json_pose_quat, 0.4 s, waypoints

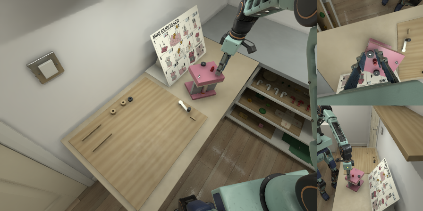R 605 -79 175, 1 0 -100, -68 73 -1, 35. Base. Camera 68 356 743, 54 -14 -83, -18 -98 4
{"arm": {"position": [0.605, -0.079, 0.175], "rotation": [0.003, -0.367, 0.930, -0.002], "gripper": 0.035}, "base": [0.000, 0.000, 0.000]}

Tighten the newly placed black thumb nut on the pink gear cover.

{"arm": {"position": [0.605, -0.078, 0.178], "rotation": [0.003, -0.445, 0.896, -0.001], "gripper": 0.033}, "base": [0.001, -0.001, 0.000]}
